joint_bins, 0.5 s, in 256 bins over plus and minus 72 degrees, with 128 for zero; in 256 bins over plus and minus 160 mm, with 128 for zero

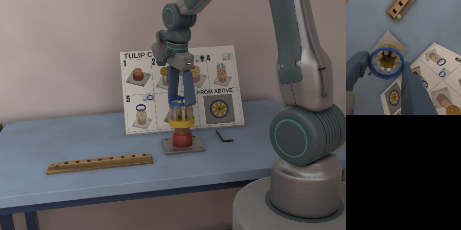R joints -28 9 113 0 48 92, 463 225 160, 16 8 -98, 89 42 17, 75. Torso joints 69. Camera -712 408 491, 94 -14 -32, -16 -99 -4

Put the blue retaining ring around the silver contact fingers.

128 129 130 128 125 128 187 128
